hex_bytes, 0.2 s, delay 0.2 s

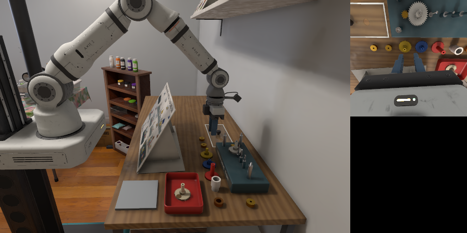R 159 388 768, 0 100 0, 11 0 -99, 26. Base. Camera 1324, 0 39 92, 100 -1 0

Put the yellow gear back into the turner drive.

7FD7C792D7FD80084AC33800800800
